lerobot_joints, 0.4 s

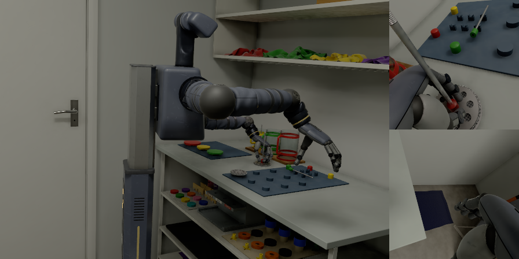R joints 69 101 -68 133 -120 73 -112, 399 -440 240, 0 0 -100, 87 -50 0, 96, tips 15 -12 123, 21 106 124, 4 106 125, -13 107 122, -28 104 102. L joints 34 42 -16 56 83 -74 -42, 573 398 24, -17 -30 -94, -86 51 0, 13, tips 17 -36 122, 23 -60 124, 5 -68 123, -10 -43 56, -22 -41 51. Torso joints 720. Base. Camera -263 -1557 565, 23 96 -19, 97 -22 5
{"right_j1.pos": 68.7, "right_j2.pos": 101.0, "right_j3.pos": -67.5, "right_j4.pos": 133.2, "right_j5.pos": -120.0, "right_j6.pos": 72.8, "right_j7.pos": -111.6, "right_grip.pos": 100, "right_thumb_x.pos": 15.0, "right_thumb_y.pos": -12.0, "right_thumb_z.pos": 123.1, "right_index_x.pos": 21.1, "right_index_y.pos": 105.6, "right_index_z.pos": 124.2, "right_middle_x.pos": 4.0, "right_middle_y.pos": 106.3, "right_middle_z.pos": 125.3, "right_ring_x.pos": -12.5, "right_ring_y.pos": 106.7, "right_ring_z.pos": 121.6, "right_little_x.pos": -28.1, "right_little_y.pos": 104.4, "right_little_z.pos": 102.2, "left_j1.pos": 33.9, "left_j2.pos": 42.4, "left_j3.pos": -16.2, "left_j4.pos": 55.8, "left_j5.pos": 83.4, "left_j6.pos": -73.6, "left_j7.pos": -42.3, "left_grip.pos": 14, "left_thumb_x.pos": 17.0, "left_thumb_y.pos": -35.6, "left_thumb_z.pos": 122.5, "left_index_x.pos": 23.3, "left_index_y.pos": -59.6, "left_index_z.pos": 123.7, "left_middle_x.pos": 5.1, "left_middle_y.pos": -67.9, "left_middle_z.pos": 123.2, "left_ring_x.pos": -10.5, "left_ring_y.pos": -42.7, "left_ring_z.pos": 56.2, "left_little_x.pos": -21.9, "left_little_y.pos": -41.3, "left_little_z.pos": 51.3, "t1.pos": 719.6, "forward.pos": 0.0, "left.pos": 0.0, "turn_left.pos": 0.0}

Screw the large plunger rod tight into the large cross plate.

{"right_j1.pos": 68.7, "right_j2.pos": 100.9, "right_j3.pos": -67.5, "right_j4.pos": 133.1, "right_j5.pos": -120.0, "right_j6.pos": 72.9, "right_j7.pos": -111.6, "right_grip.pos": 100, "right_thumb_x.pos": 14.9, "right_thumb_y.pos": -12.0, "right_thumb_z.pos": 123.1, "right_index_x.pos": 21.1, "right_index_y.pos": 105.6, "right_index_z.pos": 124.3, "right_middle_x.pos": 3.9, "right_middle_y.pos": 106.3, "right_middle_z.pos": 125.3, "right_ring_x.pos": -12.6, "right_ring_y.pos": 106.7, "right_ring_z.pos": 121.6, "right_little_x.pos": -28.2, "right_little_y.pos": 104.3, "right_little_z.pos": 102.2, "left_j1.pos": 34.1, "left_j2.pos": 42.3, "left_j3.pos": -16.3, "left_j4.pos": 55.4, "left_j5.pos": 83.4, "left_j6.pos": -73.7, "left_j7.pos": -42.4, "left_grip.pos": 37, "left_thumb_x.pos": 15.3, "left_thumb_y.pos": -24.4, "left_thumb_z.pos": 124.5, "left_index_x.pos": 23.3, "left_index_y.pos": -68.6, "left_index_z.pos": 125.7, "left_middle_x.pos": 7.2, "left_middle_y.pos": -81.8, "left_middle_z.pos": 126.4, "left_ring_x.pos": -10.5, "left_ring_y.pos": -40.7, "left_ring_z.pos": 63.2, "left_little_x.pos": -20.9, "left_little_y.pos": -39.3, "left_little_z.pos": 57.3, "t1.pos": 719.6, "forward.pos": 0.0, "left.pos": 0.0, "turn_left.pos": 0.0}
